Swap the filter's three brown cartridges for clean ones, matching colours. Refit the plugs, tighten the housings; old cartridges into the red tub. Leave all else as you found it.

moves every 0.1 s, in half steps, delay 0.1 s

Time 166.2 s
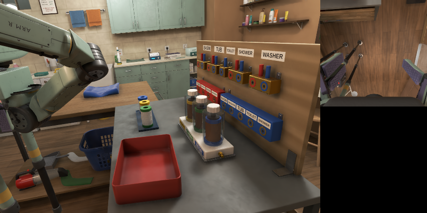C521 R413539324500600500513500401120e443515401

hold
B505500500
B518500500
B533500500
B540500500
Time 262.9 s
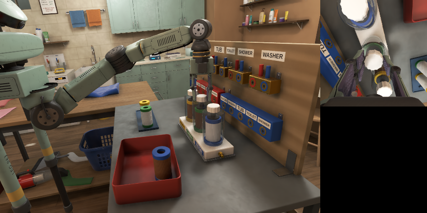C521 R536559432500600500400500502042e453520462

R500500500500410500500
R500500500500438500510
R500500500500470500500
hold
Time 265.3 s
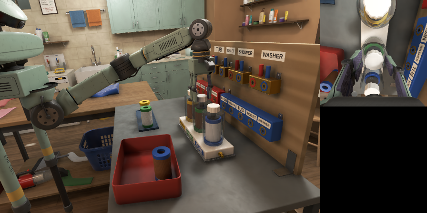C521 R536559432500600500599500512052e457528464

R500500500500626500500
R500500500500620500500
R500500500500610500500
R500500500500584500481
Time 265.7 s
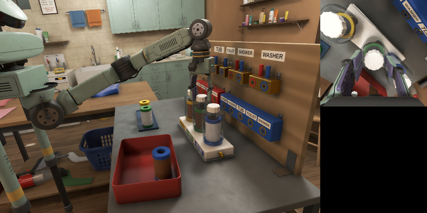C521 R536559432500600500574500433052e457530464

R500500500500542500500
hold
hold
hold
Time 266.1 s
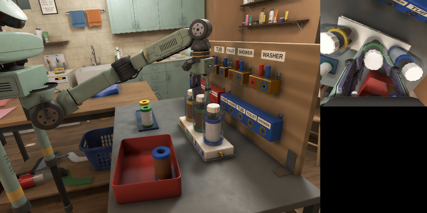C521 R536559432500600500552500415043e457530464

hold
hold
hold
hold
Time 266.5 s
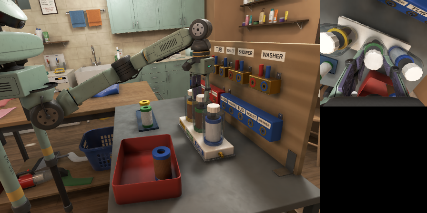C521 R536559432500600500553500415042e458530464

hold
R500500500500464500500
R500500500500426500500
R500500500500400500500
R498500501500388500500
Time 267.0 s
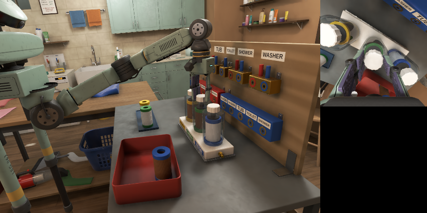C521 R536559432500600500572500430042e457530464

R498500501500384500500
R498500501500384500500
R498500501500382500500
R498500501500382500500
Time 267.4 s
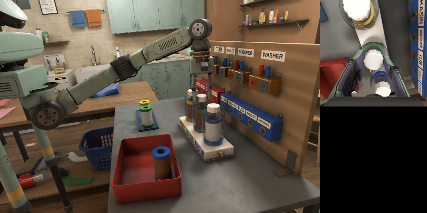C521 R536559432500600500600500502042e457528464

R498500501500382500500
R498500501500384500500
R498500501500384500500
R498500501500384500500
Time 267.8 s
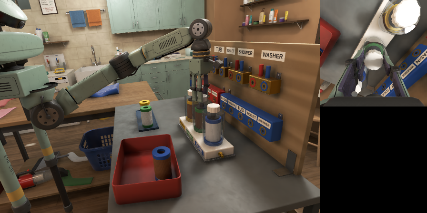C521 R536559432500600500565500576042e456526464

R498500501500382500500
R498500501500384500500
R498500501500384500500
R498500501500382500500
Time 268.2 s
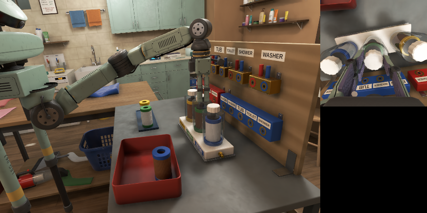C521 R536559432500600500489500599042e455524463

R498500501500384500500
R500500500500384500500e499496498
R500500500500382500500
R500500500500384500500
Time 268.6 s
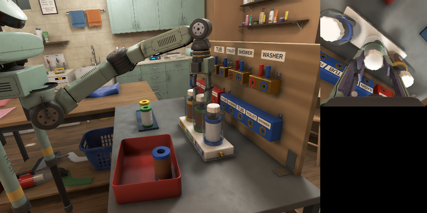C521 R536559432500600500419500559042e454522463

R498500501500384500500
R498500501500388500500
R500500500500400500500
R500500500500422500510
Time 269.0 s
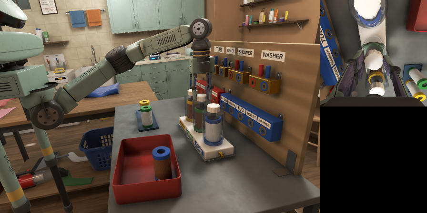C521 R536558432500600500402500481042e454520462

R500500500500456500500
R500500500500484500500
hold
R500500500500506500500
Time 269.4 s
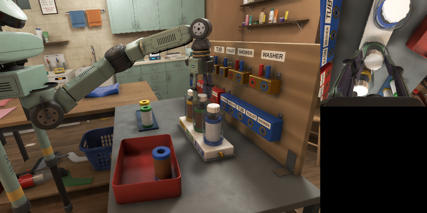C521 R536559432500600500415500448052e453519462

R500500500500540500500
R500500500500578500500
R500500500500606500500
R500502500500620500500
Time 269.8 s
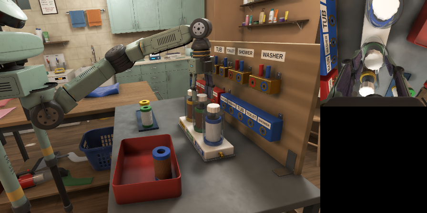C521 R536558432500600500404500472052e453520462

R500502500500624500500
R500500500500624500500
R500498500500624500500
R500500500500626500500
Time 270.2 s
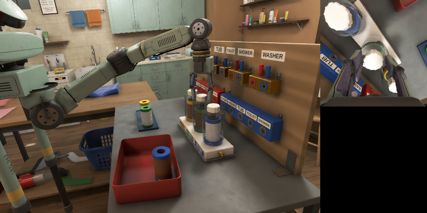C521 R536559432500600500416500554052e454523463

R500500500500628500500
R500500500500626500500
R500500500500624500500
R500500500500626500500
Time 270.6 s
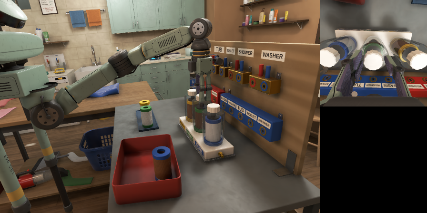C521 R536558432500600500489500599052e455525463

R500500500500626500500
R500500500500626500500
R500502500500624500500
R500502500500624500500
